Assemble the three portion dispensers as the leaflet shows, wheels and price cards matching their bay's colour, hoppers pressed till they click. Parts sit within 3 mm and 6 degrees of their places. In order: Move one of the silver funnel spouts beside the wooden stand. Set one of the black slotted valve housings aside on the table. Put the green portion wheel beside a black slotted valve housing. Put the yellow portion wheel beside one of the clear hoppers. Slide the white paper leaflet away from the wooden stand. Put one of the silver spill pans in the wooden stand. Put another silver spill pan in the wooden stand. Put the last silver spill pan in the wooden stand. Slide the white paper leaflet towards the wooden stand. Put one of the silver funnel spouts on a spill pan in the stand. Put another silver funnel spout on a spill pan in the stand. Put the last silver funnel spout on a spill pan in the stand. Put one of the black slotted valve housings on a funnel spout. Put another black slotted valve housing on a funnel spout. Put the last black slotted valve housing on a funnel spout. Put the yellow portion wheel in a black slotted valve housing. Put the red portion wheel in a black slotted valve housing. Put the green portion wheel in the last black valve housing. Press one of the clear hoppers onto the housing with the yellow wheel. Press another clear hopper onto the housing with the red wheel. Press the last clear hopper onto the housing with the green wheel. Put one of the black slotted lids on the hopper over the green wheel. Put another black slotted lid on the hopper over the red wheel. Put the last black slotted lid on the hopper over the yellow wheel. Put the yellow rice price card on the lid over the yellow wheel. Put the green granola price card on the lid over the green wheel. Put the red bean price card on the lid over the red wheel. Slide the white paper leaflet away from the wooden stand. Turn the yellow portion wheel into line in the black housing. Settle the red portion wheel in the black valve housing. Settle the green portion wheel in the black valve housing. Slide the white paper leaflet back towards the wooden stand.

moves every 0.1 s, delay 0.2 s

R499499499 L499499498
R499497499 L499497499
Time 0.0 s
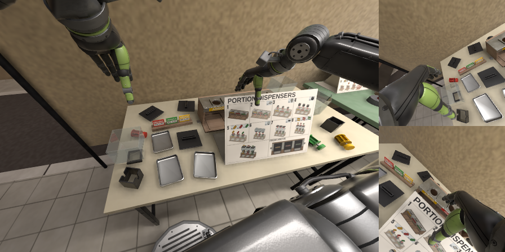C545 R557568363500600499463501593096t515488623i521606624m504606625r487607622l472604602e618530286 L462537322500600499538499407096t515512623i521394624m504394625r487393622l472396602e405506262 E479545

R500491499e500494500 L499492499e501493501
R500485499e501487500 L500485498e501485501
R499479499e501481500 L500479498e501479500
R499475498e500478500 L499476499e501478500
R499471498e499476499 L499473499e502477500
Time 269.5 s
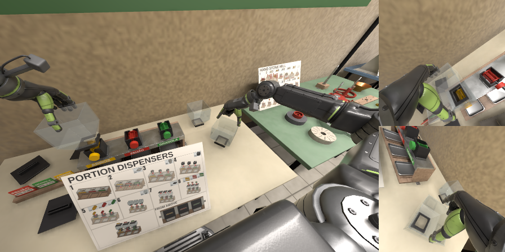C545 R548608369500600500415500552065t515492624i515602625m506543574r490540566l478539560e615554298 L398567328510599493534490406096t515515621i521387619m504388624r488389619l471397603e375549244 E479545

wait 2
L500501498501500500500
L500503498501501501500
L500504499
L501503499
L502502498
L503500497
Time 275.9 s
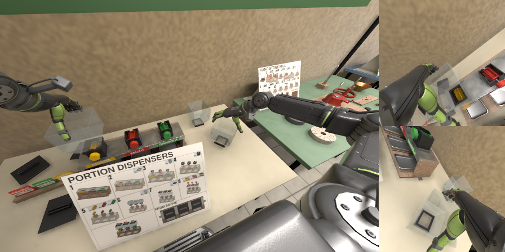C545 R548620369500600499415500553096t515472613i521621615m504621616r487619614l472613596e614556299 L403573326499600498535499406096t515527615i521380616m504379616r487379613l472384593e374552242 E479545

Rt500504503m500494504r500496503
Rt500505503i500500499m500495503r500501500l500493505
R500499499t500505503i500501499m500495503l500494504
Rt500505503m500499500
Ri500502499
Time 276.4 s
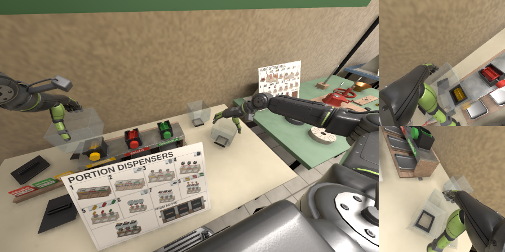C545 R548620369500600500415500553096t515477617i521616618m504614621r487615618l472606601e615556299 L403573326499600498535499406096t515527615i521380616m504379616r487379613l472384593e374552243 E479545

Rt500503502m500501499l500496502
Rt500505503
Rt500506502i500498501m500498501r500497501l500505496
Rt500514503i500494503m500495501r500496501
Rt500522504i500490504m500492502r500495502
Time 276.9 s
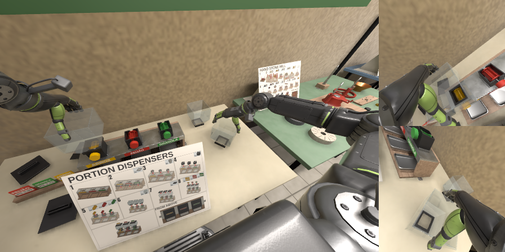C545 R548620369500600500415500553096t515482620i521619616m504614621r487617617l473599605e614556299 L403573326499600498535499406096t515527615i521380616m504379616r487379613l472384593e374552243 E479545

Ri500491504m500490502l499504498
Rl499501499
Rr500496501
Rm500490502r500496502l499503498
hold
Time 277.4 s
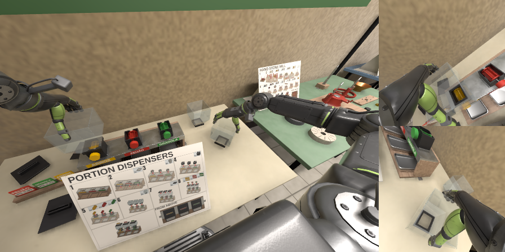C545 R548620369500600500415500553096t515487621i521615618m504614621r487614617l472605602e614556299 L403573326499600498535499406096t515527615i521380616m504379616r487379613l472384593e374552243 E479545

hold
R500490499 L500490498
R500479499r501495502 L499481498
R500464499500502500500 L493472494
R499454498500504500500 L485470489
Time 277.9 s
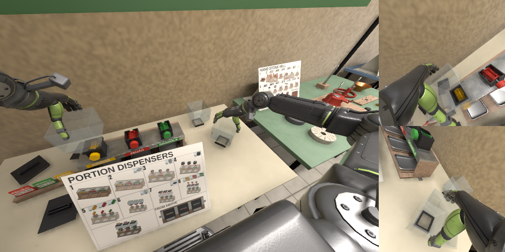C545 R548618369500600499415501553096t516487621i521615618m504613622r487614618l471608600e615556299 L403570326499600498535499406096t515527615i521380616m504379616r487379613l472384593e374552243 E479545

R497447498500505500500 L471480481
R493445497499506500500 L459494474500500499500
R482449495498507500500 L454501471500499499500
R470455493498508500500t498518504i500494502e487489516 L454502472
R460463492499507500500 L455503472
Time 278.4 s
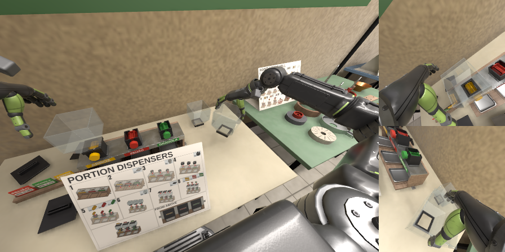C545 R546592368500600498420501560096t516486621i521614618m504613622r488613618l471608600e615552298 L389561317500600498535498406096t515527615i521380616m504379616r487379613l472384593e371549235 E479545

R455470491499507500500 L458507473501499499500
R453474490499507500500 L470521480
R453473489499507500500 L481537487e498506472
R452473489499507500500 L492545494
R452475489499506501500e467481524 L499543497
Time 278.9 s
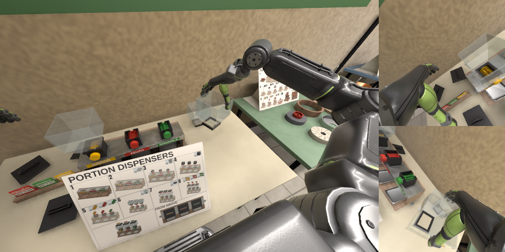C545 R521574363500600496430503572096t515486621i521614618m504613622r488613618l471608600e603545312 L368571305501600499536499407096t515527615i521380616m504379616r487379613l472384593e368553212 E479545

R452478489499506501500 L501535499
R452481489499507500500 L501524499
R449483489499507500500 L501515499
R448486489499507501500 L501508499
R448490488499507501500e451482513 L501503499
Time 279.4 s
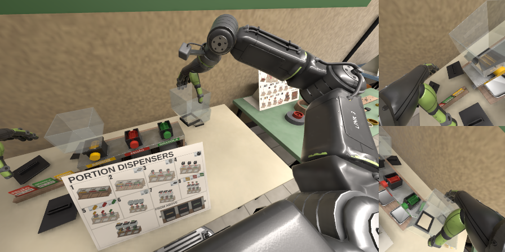C545 R494563357499600494440505580096t515486621i521614618m504613622r488613618l471608600e581535325 L368589304501600499536499407096t515527615i521380616m504379616r487379613l472384593e369556207 E479545

R449494488500507500500e450483509
R448497488500507500500e447487507
R448500489499507501500e447491504
R448502489499507501500e446493500
R449503489499507501500e446495496
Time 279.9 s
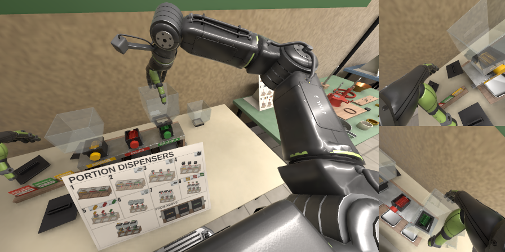C545 R467560351498600492450506587096t515486621i521614618m504613622r488613618l471608600e559528329 L368590304501600499536499407096t515527615i521380616m504379616r487379613l472384593e369556206 E479545

R450502489499506501500e446496492
R455503490500506501500e451498490
R468509492500504501500t497519504i500496502m501491502r500496501
R482513495500502500500
R494512499
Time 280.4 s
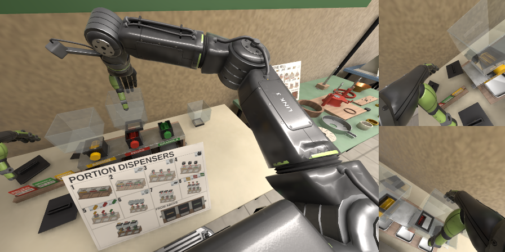C545 R440563346497600491461507592096t515486621i521614618m504613622r488613618l471608600e531525326 L368590304501600499536499407096t515527615i521380616m504379616r487379613l472384593e370556207 E479545

R500508499500501501500
hold
Rt499518503i500494502m501489502r500496501
R501498499
L501499499
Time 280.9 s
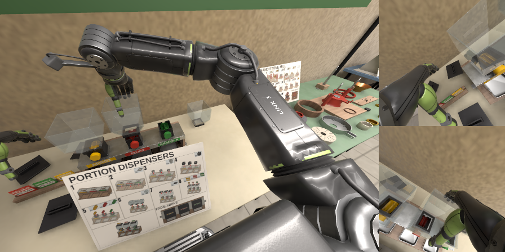C545 R437568345496599490463507593096t514486621i521615618m504613622r487614618l471608600e525528325 L368590304501600499536499407096t515527615i521380616m504379616r487379613l472384593e369556207 E479545

hold
hold
Rt500518504i500496502m500490502r500497501
hold
hold
hold
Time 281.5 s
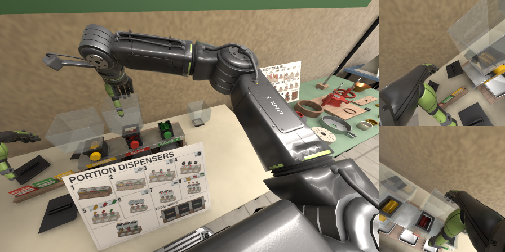C545 R437568345496599491463507593096t514486621i521615618m504613622r487614618l471608600e525528325 L368590304501600499536499407096t515527615i521380616m504379616r487379613l472384593e370556207 E479545

hold
R503499500 L503498500
hold
R503498499
R502498499
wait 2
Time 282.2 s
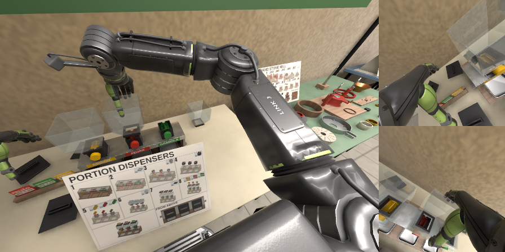C545 R437568345496599491463507593096t514486621i521615618m504613622r487614618l471608600e526528326 L369590304501600499536499407096t515527615i521380616m504379616r487379613l472384593e369556207 E479545

R502500499t501518503
R503501499501500501500
R504502499501500502500
R503502498501500502500
R502503499
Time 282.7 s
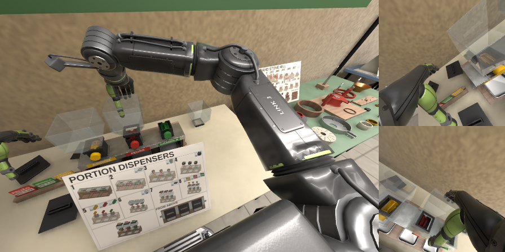C545 R437569345496600491463507593096t516487621i521615618m504613622r487614618l471608600e527529326 L369590304501600499536499407096t515527615i521380616m504379616r487379613l472384593e370556207 E479545

R502503499
R501502498t498517504i499495501
R500500496
R500499495
R500499495
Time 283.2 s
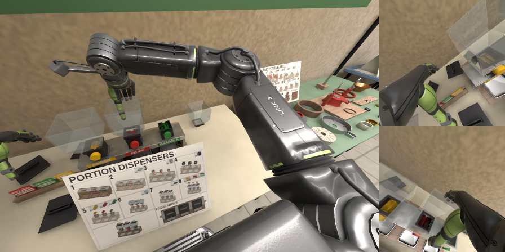C545 R437571345494600492463505593096t515487621i521615618m504613622r487614618l471608600e527530327 L369590304501600499536499407096t515527615i521380616m504379616r487379613l472384593e370556207 E479545

R500499496501500500500
R500499495502500500500
R499500495503500499500
R499500495503500499500
R500500495503500499500
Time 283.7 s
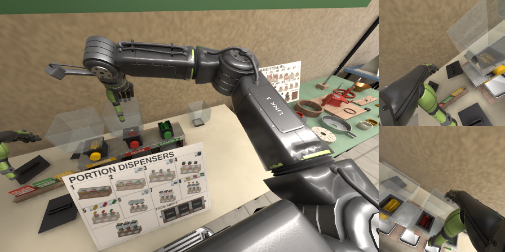C545 R437572343494600494463504593096t515486621i520614618m504613622r487614618l471608600e527530326 L368590304501600499536499407096t515527615i521380616m504379616r487379613l472384593e369556207 E479545

R500500495503500499500
R501500495503499499500
R501501495503499499500
R502503497502499499500
R502504498
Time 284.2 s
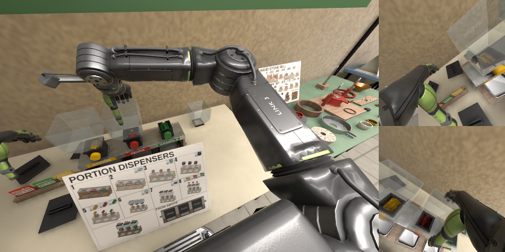C545 R436573341497600499462499593096t515486621i520614618m504613622r487614618l471608600e525529325 L369590304501600499536499407096t515527615i521380616m504379616r487379613l472384593e370556207 E479545

R502504499i501497502m501489502
R501506500
R501508500
R502510500e499502500
R502512500
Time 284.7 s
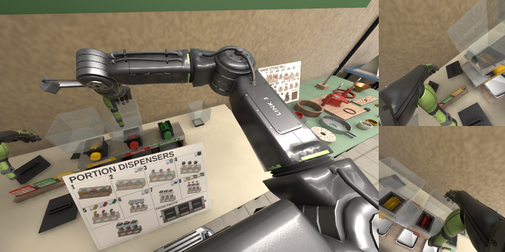C545 R436574340497600502462498592096t515486621i521615618m504613622r487614617l471608600e524529326 L368590305501600500536499407096t515527615i521380616m504379616r487379613l472384593e369556207 E479545

R502514499
R502516499t500520504i499492503m500493501r500498501
R502518500
R501499500500500500500
R502498500
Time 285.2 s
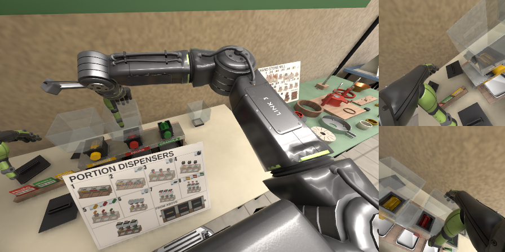C545 R435575341497600502462497592096t515486621i521615618m504613621r487614617l471608600e524529326 L368590305501600500536499407096t515527615i521380616m504379616r487379613l472384593e369556208 E479545

R501500500500500500500
hold
hold
hold
R502500499t500513503i500494502m500495501
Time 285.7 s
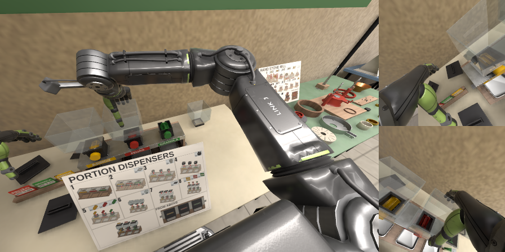C545 R436574340497600502462498592096t515487621i521615618m504614621r487614617l471609599e524529325 L368590304501600499536499407096t515527615i521380616m504379616r487379613l472384593e369556207 E479545

Rt500504501i500498501m500498501r500499500
Rt500499499i500501499m500501499r500501499l500501499
R502500499t500497499i500504498m500503498r500504498l500503497
Rt505495498i500505497m500505497r500505497l500505497
Rt501496498i500504497m500504497r500504497l500504497
Rt499497498
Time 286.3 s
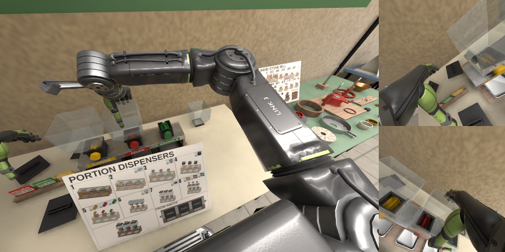C545 R436575340497600502462497592096t515485620i521617616m504616620r487616616l471609598e525529325 L368590304501600499536499407096t515527615i521380616m504379616r487379613l472384593e369556207 E479545

Rt497495498i500499501m500501499r500502498l500505495
Rt500494497i500498502l500504496
Rt499494497m500501500
Rl501500500
Rt499498499l500500501
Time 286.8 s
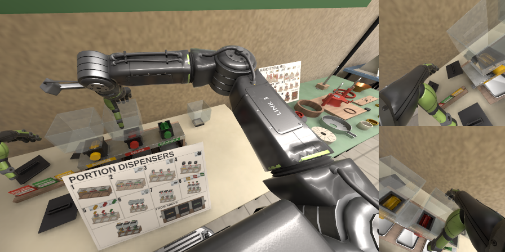C545 R436575340497600502462497592096t516477617i521620615m504620617r487621613l471617592e525529326 L369590304501600499536499407096t515527615i521380616m504379616r487379613l472384593e369556207 E479545

hold
hold
Lt500498501i501503501m501501501r500502501l499499499
Lt501494504i502507505m501505504r500523505l500509506
Lt501490507i502512508m502510507r501565491l503541513
